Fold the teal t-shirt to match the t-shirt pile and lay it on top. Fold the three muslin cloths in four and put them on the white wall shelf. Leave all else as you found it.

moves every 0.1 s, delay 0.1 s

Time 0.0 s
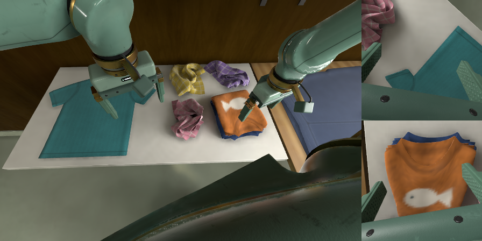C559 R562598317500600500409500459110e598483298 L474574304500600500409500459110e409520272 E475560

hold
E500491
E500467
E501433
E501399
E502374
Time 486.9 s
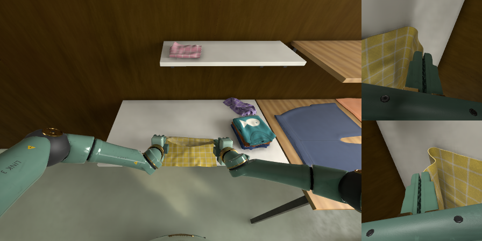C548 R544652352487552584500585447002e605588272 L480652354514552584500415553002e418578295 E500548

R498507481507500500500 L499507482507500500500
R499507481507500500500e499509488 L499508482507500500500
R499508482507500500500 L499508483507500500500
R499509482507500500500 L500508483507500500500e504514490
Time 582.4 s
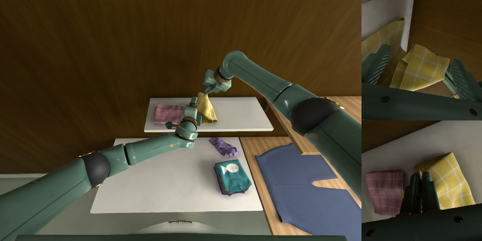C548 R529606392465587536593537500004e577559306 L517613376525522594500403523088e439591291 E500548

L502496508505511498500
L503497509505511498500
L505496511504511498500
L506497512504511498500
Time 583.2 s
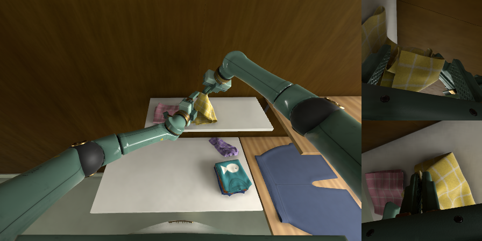C548 R529606392465587536593537500004e577559306 L521611385553509584500401511073e437585295 E500548

L498492495500501500500
L496492493500501500489
L495494492
L496494492500500500494
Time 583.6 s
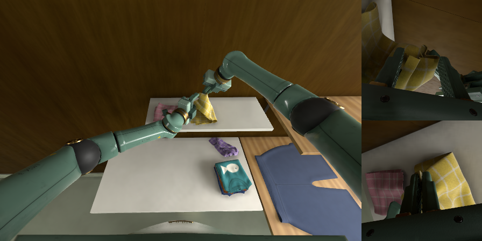C548 R529606392465587536593537500004e577559306 L520608383554509583500401511050e433584296 E500548

L497495493
L498496495
hold
L499499499
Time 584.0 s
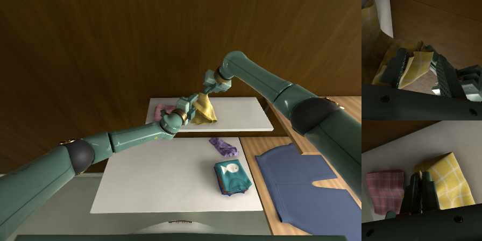C548 R529606392465587536593537500004e577559306 L518606381554509584500401511044e430584295 E500548

hold
hold
L500500499500500500486
L500502499
L500505499501500500482
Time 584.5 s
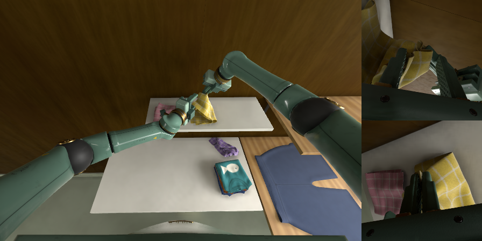C548 R529606392465587536593537500004e577559306 L518606380554509584500401511030e430584295 E500548

L501505498
L500505498500500499491
L500503499
L500503499500500500495
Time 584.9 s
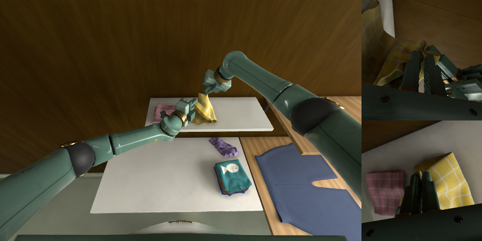C548 R529606392465587536593537500004e577559306 L518609380554508584500401510008e431586294 E500548

L500502499
L499502499
L500501499
hold
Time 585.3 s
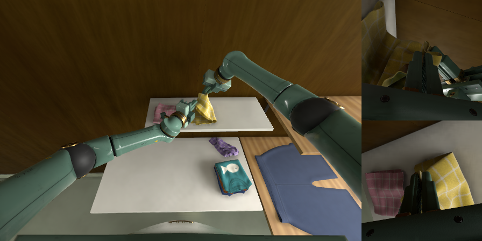C548 R529606392465587536593537500004e577559306 L518610380554508584500401510003e431586294 E500548

L500500499
hold
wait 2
R501499500501500499500 L501497498500499502500e499495504
R502499501501500498500 L503495496501498505500e498492506
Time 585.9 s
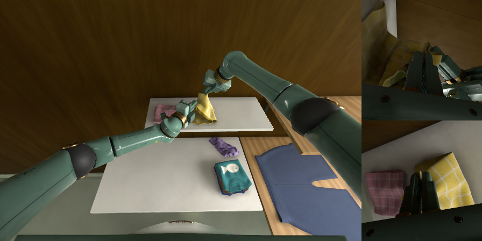C548 R529606392466587536593537500004e577559306 L518610380554509584501400510003e431586294 E500548

R503498502502500496500 L505493493502497509500
R505499503503501495500 L506491491502496511500
R506499503503501494500 L508491491502496512500
R507499502503501494500 L509492492502496512500
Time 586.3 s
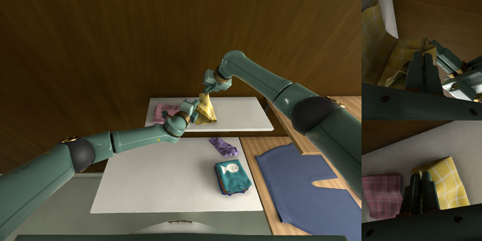C548 R531606394472588539595530500004e577558307 L521606376548514587514401508003e432582297 E500548

R506499502503501494500 L509493495502496512500
R507499502503501494500 L510493496502496512500
R507500501502500494500 L511494498501497511500
R508500501501500494500 L512495498501498511500
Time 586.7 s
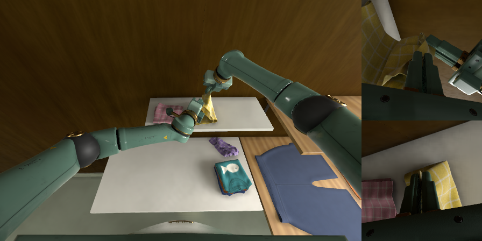C548 R533606395480588543598522501004e578558307 L525604375541519589530405506003e437580299 E500548

R508500501501500493500 L512495499502498511500
R508500501502500493500 L513495499502498511500
R509501501502500493500 L514495499502498511500
R509501501501501493500 L515495499502498511500
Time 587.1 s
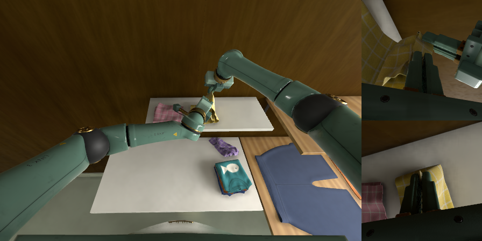C548 R537606395489589545599512501004e578557307 L530602375535523591545411505003e444577300 E500548

R509501500501501493500 L515496499502498511500e522491503
R509502500501500493500 L514497499502498511500
R510502501502500493500 L513497499502498511500
R509502501502500493500 L514498499501498510500
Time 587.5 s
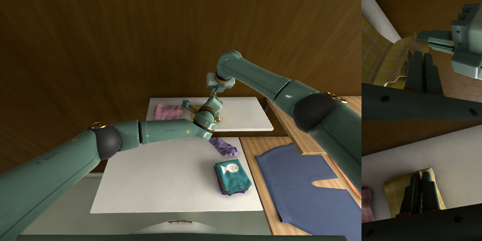C548 R541607396498589546600502500004e578556307 L536601375529525592559419504003e453574301 E500548

R509502500501500494500 L514500499501499509500
R509503500501500494500 L514501499501499508500
R509504500501500493500e501497499 L514501499501499508500
R509505500502500493500 L514502499501499508500
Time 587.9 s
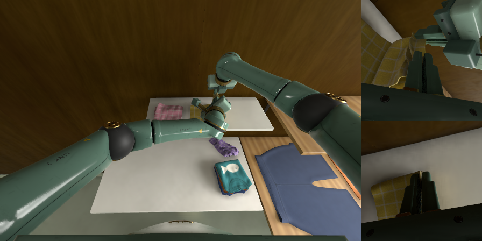C548 R545609396506588548600493500004e578556307 L542602375524527593568427504003e462572299 E500548

R510505500502500494500 L514503499501499508500
R510506499501500494500 L513503499501499507500
R508505500501500495500 L511503499500500506500
R505504500501500496500 L508503499500500504500
